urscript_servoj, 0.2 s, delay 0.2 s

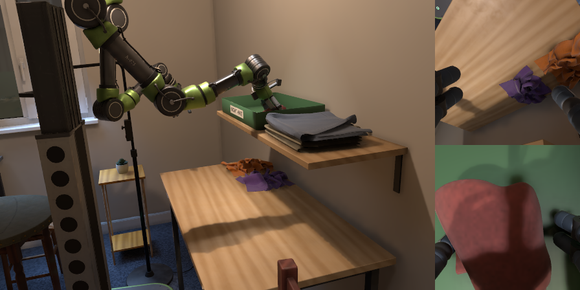R joints -11 31 80 39 -84 89, 717 -32 379, 43 6 -90, 14 -99 0, 92, tips 0 -55 146, 12 54 147, -12 54 146. L joints 46 -16 135 16 -79 -169, 356 396 350, 24 -26 -94, 69 73 -2, 90, tips 0 54 145, 12 -54 146, -12 -53 147. Torso joints 817. Base. Camera 322 -1433 670, 11 96 -27, 99 -13 -6
servoj([-0.1878, 0.5366, 1.3927, 0.6842, -1.4726, 1.5454]) # right
rq_move(70) # right
set_thumb([0.000, -0.055, 0.146]) # right
set_index([0.012, 0.054, 0.147]) # right
set_middle([-0.012, 0.054, 0.146]) # right
servoj([0.8105, -0.2837, 2.3616, 0.2741, -1.3753, -2.9570]) # left
rq_move(72) # left
set_thumb([0.000, 0.054, 0.145]) # left
set_index([0.012, -0.054, 0.146]) # left
set_middle([-0.012, -0.053, 0.147]) # left
set_torso([0.817])
set_base([0.000, 0.000, 0.0000])

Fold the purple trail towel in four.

servoj([-0.1894, 0.5223, 1.4948, 0.6775, -1.5203, 1.5837]) # right
rq_move(68) # right
rq_move(73) # left
set_middle([-0.012, -0.054, 0.146]) # left
set_base([0.000, 0.000, 0.0001])
